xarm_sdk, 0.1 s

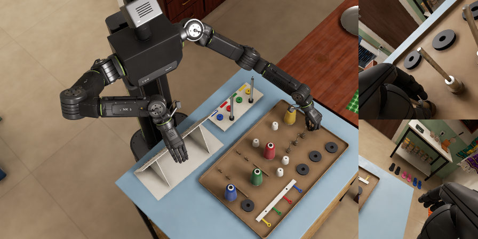R 535 -118 427, 0 0 -100, 100 0 0, 81, tips 13 -10 103, 18 89 104, 3 90 105, -11 90 102, -24 88 86. L 578 545 32, 0 0 -100, -97 -25 0, 11, tips 13 -28 105, 20 -51 106, 5 -52 105, -8 -34 55, -18 -33 50. Base. Camera 1224 -348 1763, -50 19 -84, 50 86 -11
right.set_servo_cartesian([534.5, -117.7, 427.3, -179.9, 0.1, 89.9])
right.set_gripper_position(850)
right.move_thumb(12.5, -10.4, 103.3)
right.move_index(17.8, 89.0, 104.3)
right.move_middle(3.3, 89.6, 105.3)
right.move_ring(-10.6, 89.9, 102.2)
right.move_little(-23.7, 87.8, 85.8)
left.set_servo_cartesian([578.0, 544.7, 31.8, -179.9, -0.2, -75.7])
left.set_gripper_position(121)
left.move_thumb(12.6, -27.5, 105.1)
left.move_index(19.7, -51.0, 105.8)
left.move_middle(5.3, -52.1, 105.4)
left.move_ring(-8.1, -33.8, 55.1)
left.move_little(-18.1, -32.7, 49.8)
base.move(0.0, 0.0, 0.0)

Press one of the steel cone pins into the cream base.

right.set_servo_cartesian([534.7, -117.5, 427.3, -179.8, 0.1, 89.9])
left.set_servo_cartesian([578.2, 544.8, 31.7, -179.9, -0.2, -75.7])
left.set_gripper_position(69)
left.move_thumb(12.6, -27.2, 104.0)
left.move_index(19.7, -44.5, 105.8)
left.move_middle(5.3, -47.1, 105.4)
left.move_ring(-8.2, -33.8, 55.1)
left.move_little(-17.9, -32.7, 49.8)
